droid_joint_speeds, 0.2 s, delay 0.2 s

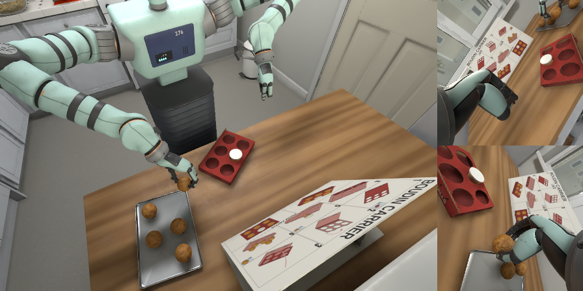R joints 112 67 -116 106 73 -27 38, 577 -181 100, 17 -12 -98, 69 73 3, 34, tips 12 15 104, 18 61 105, 3 61 105. L joints 118 87 -111 141 61 -58 95, 454 195 163, 13 1 -99, -94 33 -12, 0, tips 17 -37 68, 15 -39 104, 6 -36 62. Torso joints 185. Base. Camera 890 -211 629, -56 27 -78, 49 87 -5

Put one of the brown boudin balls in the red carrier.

[0.03, -0.50, 0.12, -0.01, -0.09, -0.04, 0.13, 0.77, 0.000, 0.000, 0.000, 0.000, 0.000, 0.000, 0.000, 0.000, 0.000, -0.03, -0.02, -0.01, -0.01, -0.04, 0.01, 0.02, 1.00, 0.000, 0.000, 0.000, 0.000, 0.000, 0.000, 0.000, 0.000, 0.000, 0.007, 0.000, 0.000, 0.00]
